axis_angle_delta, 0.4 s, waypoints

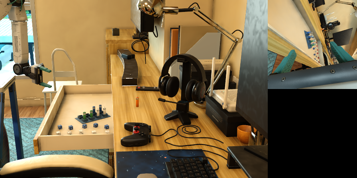R 431 -423 144, -53 -83 -17, -19 -8 98, 92. Camera -1417 -785 651, 95 -8 -30, -8 -100 0

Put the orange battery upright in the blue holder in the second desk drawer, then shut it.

position: -4.6 -3.5 3.7; rotation: 0.21 -0.77 -0.60 17.5
